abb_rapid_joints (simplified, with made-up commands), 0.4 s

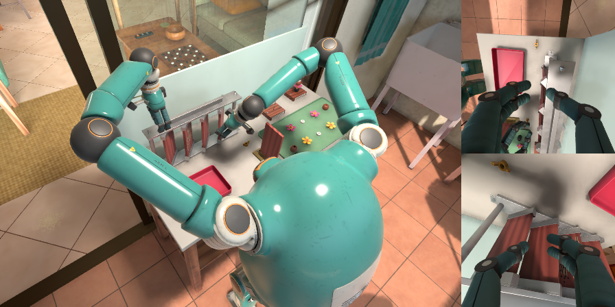R joints 121 50 -102 123 63 -62 -11, 478 -36 979, 55 12 -83, -47 87 -18, 28, tips 0 -23 146, 12 22 146, -12 22 147. L joints 127 65 -100 88 -59 88 48, 498 210 1101, -5 -1 -100, 100 8 -5, 23, tips 0 21 145, 12 -19 146, -12 -20 146. Torso joints 464. Base. Camera -167 390 1746, 52 -38 -77, -54 -84 5
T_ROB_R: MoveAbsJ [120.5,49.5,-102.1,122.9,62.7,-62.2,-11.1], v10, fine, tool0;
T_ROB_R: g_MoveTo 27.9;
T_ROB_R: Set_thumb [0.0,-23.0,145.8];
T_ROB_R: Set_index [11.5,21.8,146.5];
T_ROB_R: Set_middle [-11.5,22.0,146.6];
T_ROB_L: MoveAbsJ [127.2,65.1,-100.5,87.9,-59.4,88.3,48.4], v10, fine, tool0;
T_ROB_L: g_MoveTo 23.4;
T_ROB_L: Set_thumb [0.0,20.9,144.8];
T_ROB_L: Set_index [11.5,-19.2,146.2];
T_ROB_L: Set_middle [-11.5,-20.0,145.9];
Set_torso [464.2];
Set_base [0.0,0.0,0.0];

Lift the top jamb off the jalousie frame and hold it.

T_ROB_R: MoveAbsJ [115.5,41.0,-100.6,122.8,48.7,-81.2,25.6], v100, fine, tool0;
T_ROB_R: g_MoveTo 27.7;
T_ROB_R: Set_index [11.5,22.3,146.6];
T_ROB_R: Set_middle [-11.5,22.5,146.7];
T_ROB_L: MoveAbsJ [126.0,47.6,-98.7,71.8,-55.9,88.7,50.0], v300, fine, tool0;
T_ROB_L: g_MoveTo 25.3;
T_ROB_L: Set_thumb [0.0,21.7,145.9];
T_ROB_L: Set_index [11.5,-21.1,146.3];
T_ROB_L: Set_middle [-11.5,-20.6,147.0];
Set_base [0.1,0.0,0.0];
